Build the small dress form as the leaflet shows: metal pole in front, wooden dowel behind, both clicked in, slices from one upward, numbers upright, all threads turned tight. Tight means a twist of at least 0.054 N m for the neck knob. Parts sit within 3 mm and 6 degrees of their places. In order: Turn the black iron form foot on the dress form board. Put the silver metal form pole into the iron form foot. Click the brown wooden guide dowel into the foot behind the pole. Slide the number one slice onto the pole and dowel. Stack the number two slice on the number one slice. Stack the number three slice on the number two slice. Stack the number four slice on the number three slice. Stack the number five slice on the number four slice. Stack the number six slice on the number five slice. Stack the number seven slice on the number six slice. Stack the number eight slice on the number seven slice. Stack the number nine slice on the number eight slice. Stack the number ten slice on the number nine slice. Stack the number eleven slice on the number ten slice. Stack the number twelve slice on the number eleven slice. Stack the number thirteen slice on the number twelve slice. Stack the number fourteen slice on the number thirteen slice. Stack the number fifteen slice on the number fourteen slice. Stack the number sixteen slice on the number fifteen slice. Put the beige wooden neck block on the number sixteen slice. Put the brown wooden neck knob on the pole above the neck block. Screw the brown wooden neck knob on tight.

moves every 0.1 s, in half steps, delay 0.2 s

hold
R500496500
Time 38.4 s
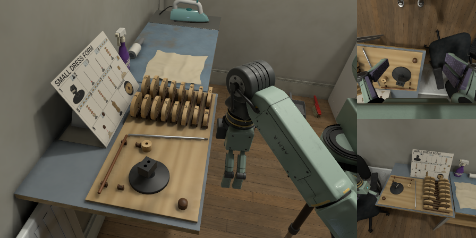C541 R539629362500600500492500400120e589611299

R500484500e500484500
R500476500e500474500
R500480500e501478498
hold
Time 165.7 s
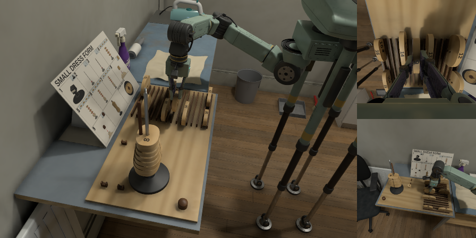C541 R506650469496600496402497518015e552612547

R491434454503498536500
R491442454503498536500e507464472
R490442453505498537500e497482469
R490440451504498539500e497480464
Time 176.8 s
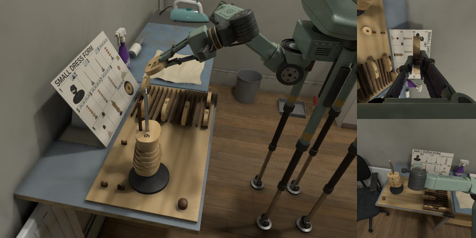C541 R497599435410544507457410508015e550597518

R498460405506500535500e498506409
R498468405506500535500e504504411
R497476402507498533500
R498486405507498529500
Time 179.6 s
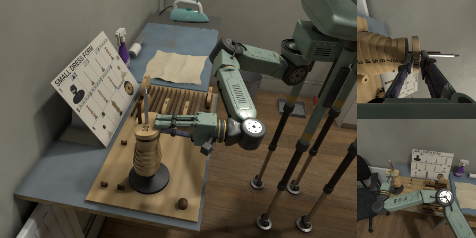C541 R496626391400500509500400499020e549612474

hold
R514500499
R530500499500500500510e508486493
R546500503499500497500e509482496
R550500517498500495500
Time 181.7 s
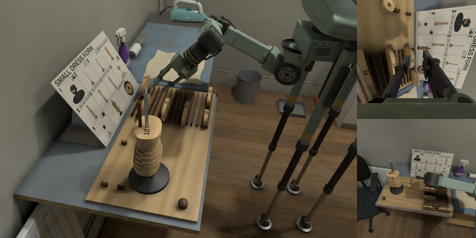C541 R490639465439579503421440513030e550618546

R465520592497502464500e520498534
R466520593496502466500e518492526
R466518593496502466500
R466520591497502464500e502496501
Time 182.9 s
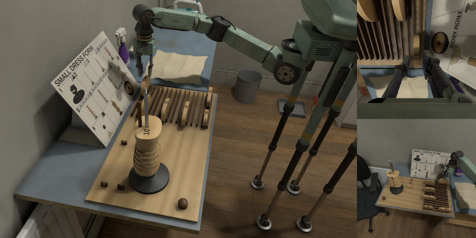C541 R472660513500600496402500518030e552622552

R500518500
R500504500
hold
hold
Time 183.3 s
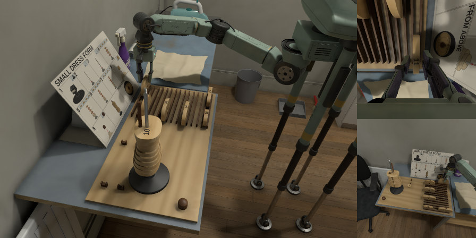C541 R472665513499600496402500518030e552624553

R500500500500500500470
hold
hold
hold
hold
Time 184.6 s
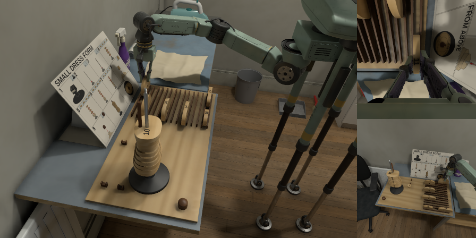C541 R472662513499600496402500518015e552622552

R505412478501500510500
R509416455503500520500
R513430436503498527500
R516442422503498531500
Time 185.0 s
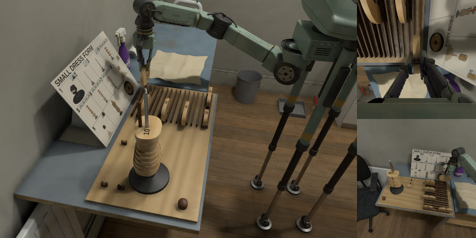C541 R473645510494600497402495518015e553613549

R517448416503498536500
R519448417503498536500
R518448418503498536500e503484490
R517446416503498536500e494494483
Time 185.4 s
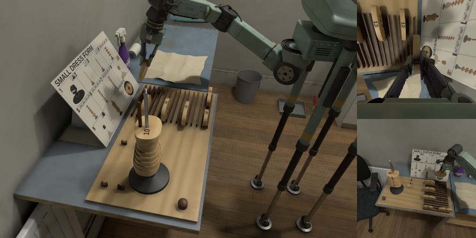C541 R476632493469595500406470516015e557605550

R517448416503498536500e485498473
R519448417506498535500e484496466
R518448418506500535500e487486461
R516448417505500537500e484490455
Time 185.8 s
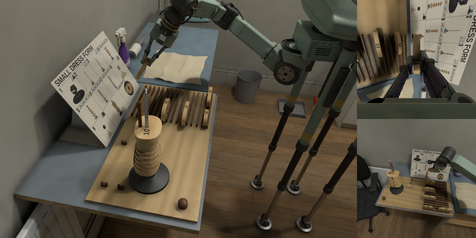C541 R480620474444583502418445514015e555604544

R519448417505498537500e483492449
R519450417506498535500e480498441
R519448417506500535500e486488435
R519450412505500537500e487488429
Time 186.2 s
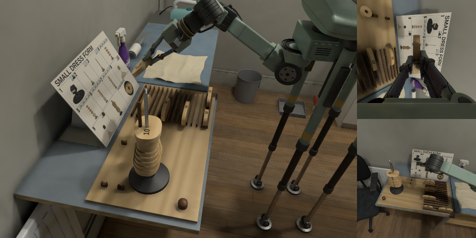C541 R484609456424565505436424511015e551602532

R519452412506500535500e489492425
R520454410506500535500e497486423
R519458408506500535500e497492418
R521462404506498535500e496502413
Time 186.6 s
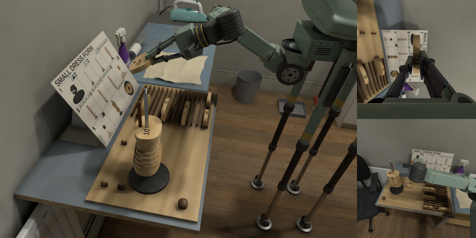C541 R488598436410542507458409507015e549599515

R519470403507500533500e504498411
R520476402506500531500e513492411
R519484403505498528500e516496413
R517494409504498525500
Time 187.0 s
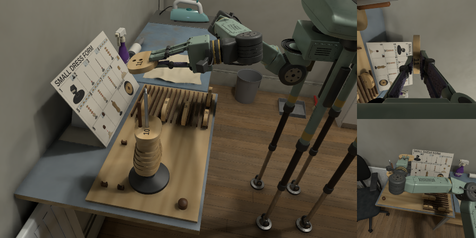C541 R492590415402517509483402503015e550598495

R516506422504500518500
R512514441501500510500
R508518456
R505518471
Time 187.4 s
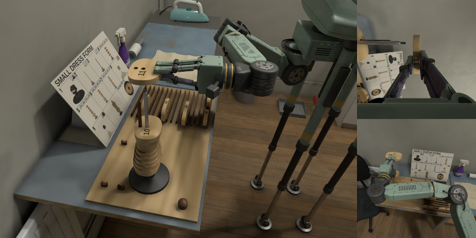C541 R496589396401501510499400500015e554599479

R503512486
hold
hold
hold
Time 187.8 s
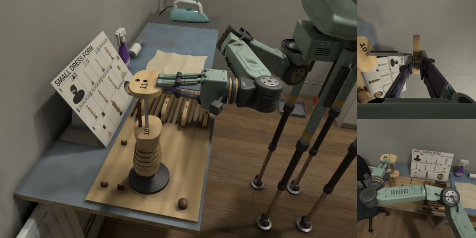C541 R497592391400500510500400500015e554601475

R500510500501498503500
R498520499500498504500
R497528501
R500532500
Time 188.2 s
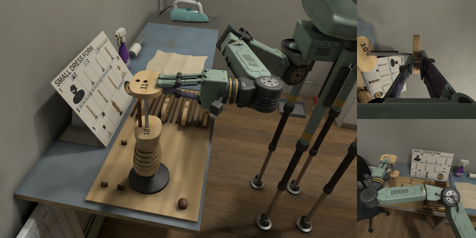C541 R497594391400499509501400500015e553602476

R500542500
R500552500
R500558500
R500560500
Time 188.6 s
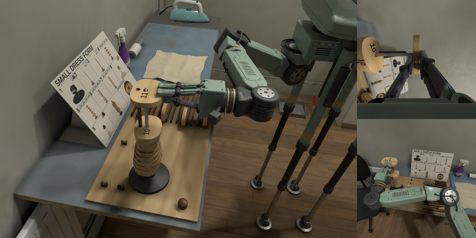C541 R497602391400499508501400500015e551605476

R500562500e496514495
R500560500e498508495
R500548500e497512494
R500534500501500498510e496512495
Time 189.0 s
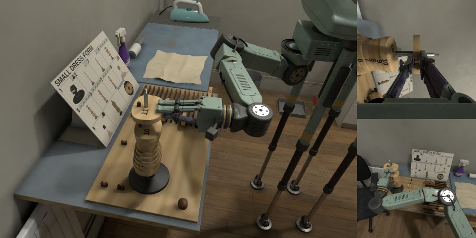C541 R497616391400498509502400500015e550609475

R500516500500500500505
R500506500
hold
hold
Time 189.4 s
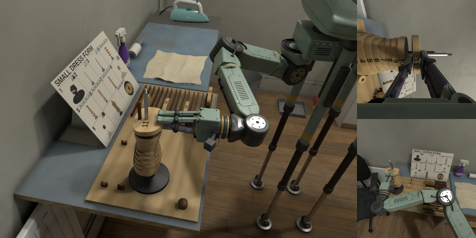C541 R497622391400498509502400500020e549611475

hold
R517500498
R535500499499500497510
R549500507498500495500
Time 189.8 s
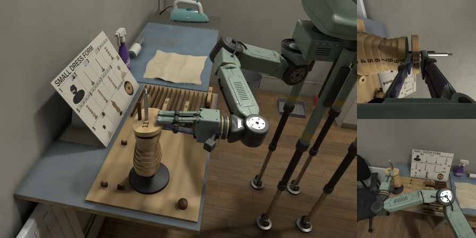C541 R498622391400498509502400500020e549611475

R548502520499500490500
R536508550497500480500
R516514578496500470500
R503518589494502465500
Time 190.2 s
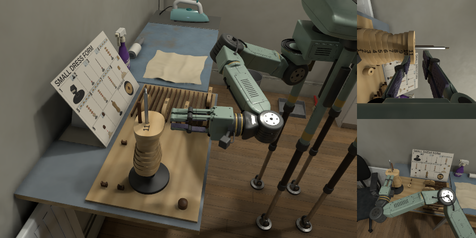C541 R508623396401507508493400502030e549609479

R494520588494502462500
R487522582494500462500
R480524578495500460500e488510587
R473524577495502460500e496504585
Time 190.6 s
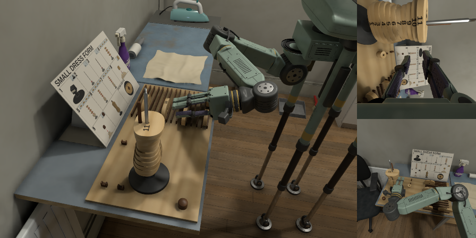C541 R508627415406534506466406506030e544610499

R469524572494502462500e496512580
R467524568494502462500
R465526567495502460500
R464526565495500463500e506510563
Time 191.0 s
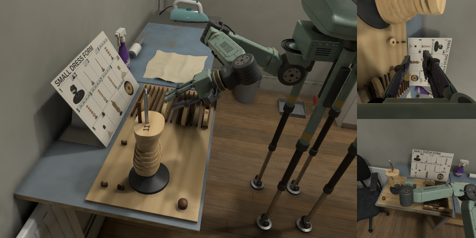C541 R502632431420560505441420511030e543613516

R462526564495500463500e511502559
R462524564495502463500
R461526565495502460500
R462526564495502460500e507508533
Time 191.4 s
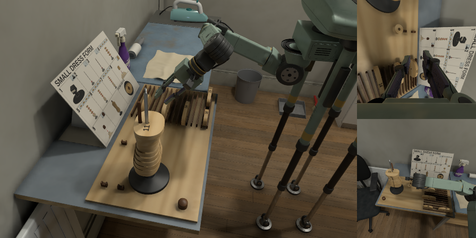C541 R494638445440580502421441514030e544616529

R462524564495502463500e510498528
R464522565495502463500
R464526565495502463500e499504506
R462526564497502464500e502494501
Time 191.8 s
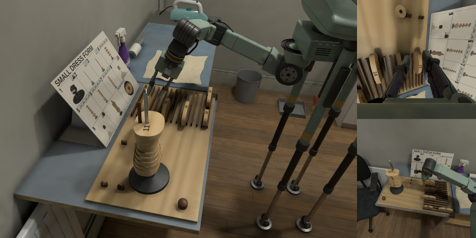C541 R485644459466594499407467517030e545618534

R464524560497502464500e499498490
R468538553497502469500e494502485
R473554544497500476500e495510493
R485560526499500486500
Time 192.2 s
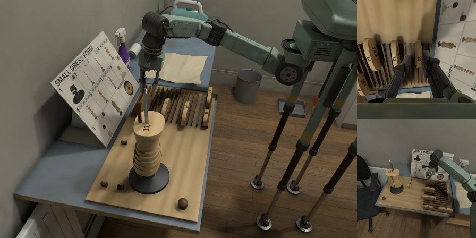C541 R478650473493600497402494519030e544618533

R496558507
R500550500
R500538500
R500518500
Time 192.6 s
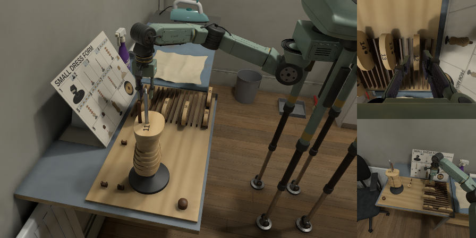C541 R476663476500600496402501518030e543623534

hold
hold
R500500500500500500470
hold
hold
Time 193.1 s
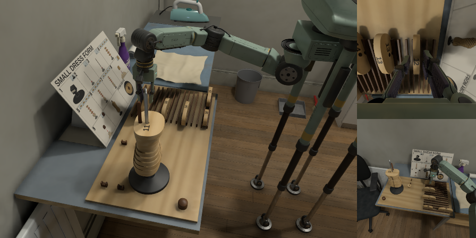C541 R476665476500600496402500518030e543625535

hold
hold
hold
hold
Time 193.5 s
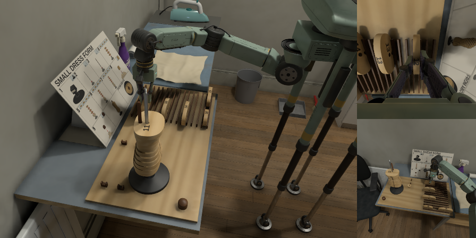C541 R476665476500600496402500518015e543625535

hold
R500498500
R500482500
R500462500
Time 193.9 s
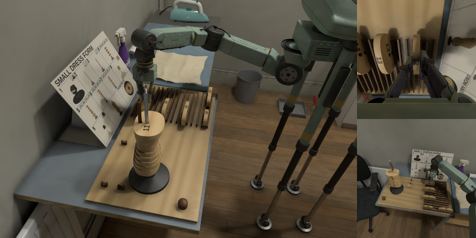C541 R476665476500600496402500518015e543625535

R500436500
R502416497501500503500
R504408481503500511500
R509412464503498523500
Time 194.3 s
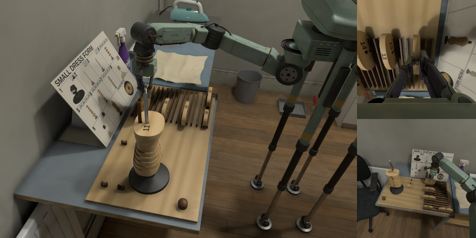C541 R476655476499600496402500519015e544618532

R512424449503498531500
R512438445504498534500
R511442442503498536500
R512440438502498538500
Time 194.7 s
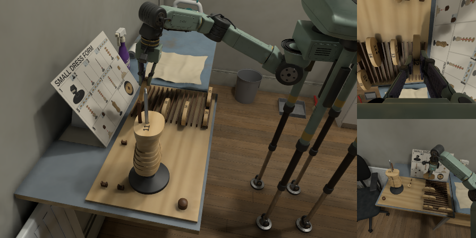C541 R478637467481598499403482517015e547608530

R513440439503498536500e512470486
R513440439503498536500e501488478
R512442441505498537500e493500471
R513440439505498537500e494496465
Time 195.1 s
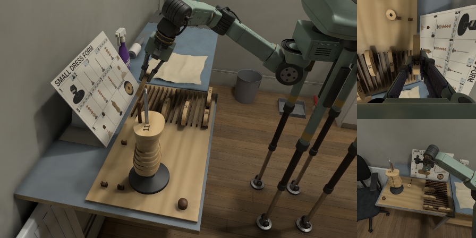C541 R480624454455589501412455515015e550601526

R513440439505498537500e500486463
R514440442505500537500e499490461
R515440440504500539500e499492456
R513442439506500538500e498498451
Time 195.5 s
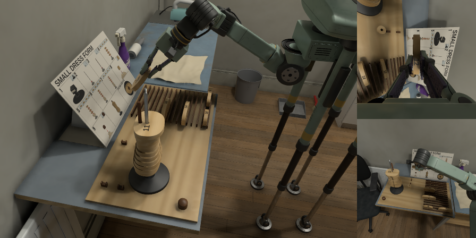C541 R484609439429571503430429512015e549600518

R513444439506498538500e497500448
R514446437506498538500e497504443
R516450438506500538500e503496445
R516454434505500537500
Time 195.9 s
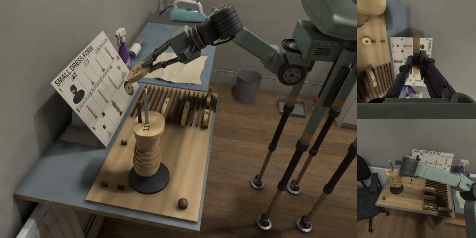C541 R486598427414551505450414508015e548599506

R518462430505500537500
R520472427506500538500
R521484425506500538500
R521498425506500535500
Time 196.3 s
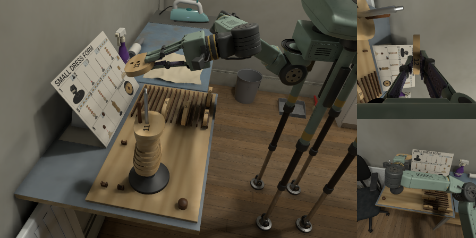C541 R490588412403525507476403505015e551596493

R519512433504500525500
R516520443503500515500
R513522457
R509520471501498503500
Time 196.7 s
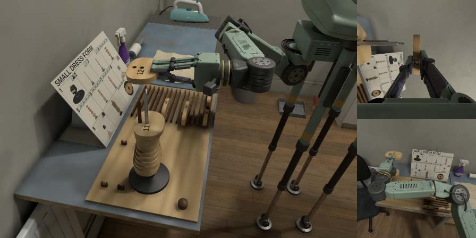C541 R494589397400502509498400501015e554598480

R503512486
R500504496
hold
hold
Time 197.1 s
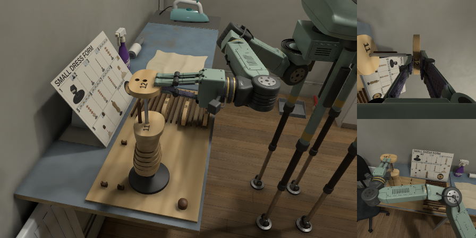C541 R496592391400500508500400500015e554599476

R502512501
R503524499499502497500
R501534498
R501542498
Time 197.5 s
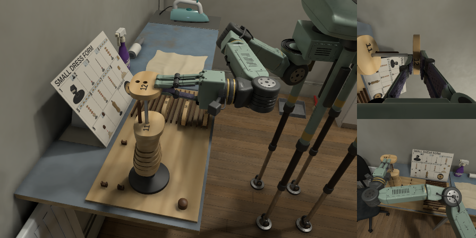C541 R496595391400501508499400500015e554600476

R500552500
R499558502
R500562500e484534500
R500564500
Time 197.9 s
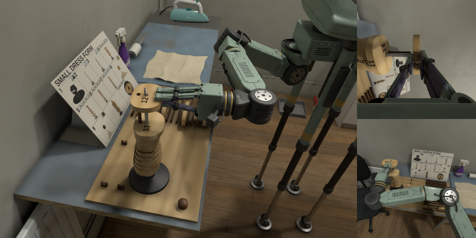C541 R496606391400501509499400500015e552605476

R500554500
R500536500500500500510
R500518500500500500505
hold
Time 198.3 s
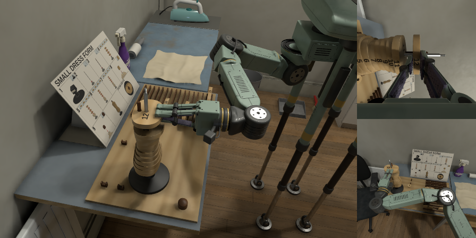C541 R496617391400501509499400500015e549611476

hold
hold
hold
R517500498
R535500499500500500510e508484498
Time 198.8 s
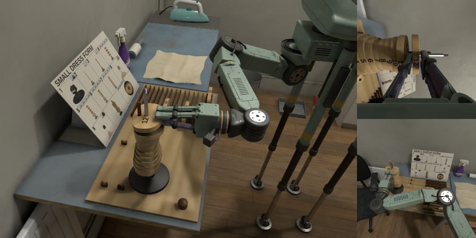C541 R496618391400501509499400500020e549611475

R548500504499500497500e510478499
R550504517499500490500e502488508
R538516542496500479500
R521524565494500469500
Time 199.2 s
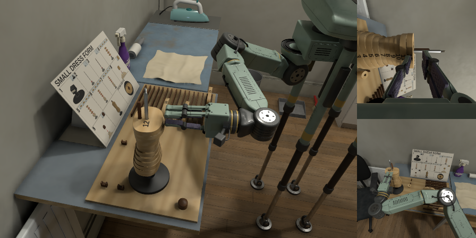C541 R507619393401506508494400501030e550608476

R511526575495500463500
R507526577494502462500
R499528575494502462500
R494528572495500463500e485510576
